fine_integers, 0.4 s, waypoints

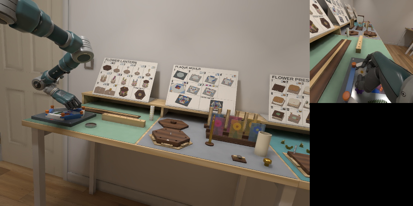R 502 -93 43, 50 -24 -83, -21 -97 15, 13, tips 17 27 107, 18 66 108, 7 44 68, -10 41 60, -21 40 54. Base. Camera -366 -767 334, 95 24 -20, 26 -96 10
50206,-9293,4314,28162,-2391,7913,1327,1738,2669,10653,1797,6561,10849,651,4431,6760,-976,4116,5984,-2137,4029,5415,0,0,0

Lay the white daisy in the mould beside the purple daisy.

50241,-9378,3064,28245,-5323,7911,1076,1702,2755,10612,1800,6202,10680,653,4439,6762,-990,4119,5934,-2083,4083,5448,7,-21,3
